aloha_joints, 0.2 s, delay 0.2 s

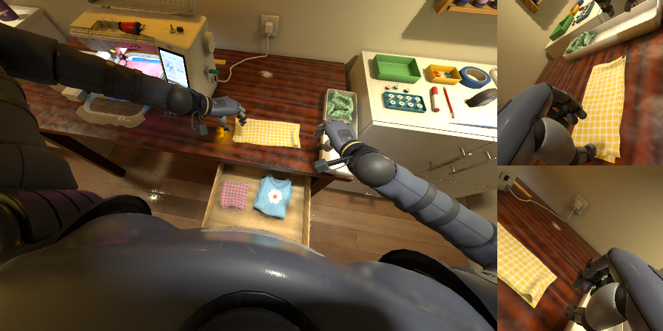R joints 22 58 -50 136 4 -58 59, 464 -161 327, 38 11 -92, 88 27 39, 22, tips 15 28 125, 21 66 125, 4 66 125, -13 66 122, -28 68 109. L joints 106 50 -139 117 19 -9 70, 485 132 304, 14 -17 -98, -57 79 -21, 36, tips 15 -21 125, 21 -72 125, 4 -72 125, -12 -73 122, -28 -74 109. Torso joints 659. Base. Camera 110 12 803, 41 8 -91, 19 -98 0
[1.848, 0.873, -2.421, 2.036, 0.326, -0.165, 1.216, 0.37, 0.015, -0.021, 0.125, 0.021, -0.072, 0.125, 0.004, -0.072, 0.125, -0.012, -0.073, 0.122, -0.028, -0.074, 0.109, 0.380, 1.008, -0.865, 2.377, 0.078, -1.007, 1.026, 0.23, 0.015, 0.028, 0.125, 0.021, 0.066, 0.125, 0.004, 0.066, 0.125, -0.013, 0.066, 0.122, -0.028, 0.068, 0.109, 0.659, 0.000, 0.000, 0.000]

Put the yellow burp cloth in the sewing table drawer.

[1.920, 0.585, -2.541, 1.839, 0.394, 0.083, 1.220, 0.37, 0.015, -0.021, 0.124, 0.021, -0.072, 0.125, 0.004, -0.072, 0.125, -0.012, -0.073, 0.122, -0.027, -0.075, 0.109, 0.380, 1.009, -0.865, 2.377, 0.079, -1.005, 1.026, 0.23, 0.015, 0.028, 0.125, 0.020, 0.066, 0.126, 0.004, 0.066, 0.125, -0.013, 0.066, 0.122, -0.028, 0.068, 0.109, 0.659, 0.000, 0.000, 0.000]
